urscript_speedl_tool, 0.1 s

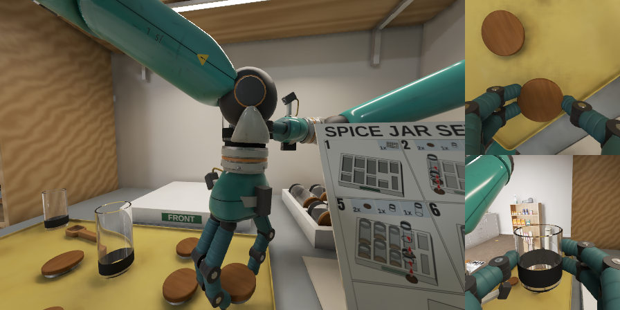R 11 -30 334, -99 -1 -14, -14 0 99, 44, tips 0 -34 145, 12 27 147, -12 27 146. L 8 181 199, -5 100 0, 79 3 62, 43, tips 0 29 144, 12 -31 147, -12 -31 146. Base. Camera 234, 0 8 100, 100 0 0

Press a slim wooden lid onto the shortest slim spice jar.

speedl(in_tool([0.000, 0.000, 0.000, 0.00, 0.00, 0.00]), a=5) # right
rq_move(195) # right
set_thumb([0.000, 0.000, 0.000]) # right
set_index([0.000, 0.000, 0.000]) # right
set_middle([0.000, 0.000, 0.000]) # right
speedl(in_tool([-0.005, 0.001, 0.076, 0.00, 0.00, 0.00]), a=5) # left
rq_move(199) # left
set_thumb([0.000, 0.000, 0.000]) # left
set_index([0.000, 0.000, 0.000]) # left
set_middle([0.000, 0.000, 0.000]) # left
set_base([0.000, 0.000, 0.00])
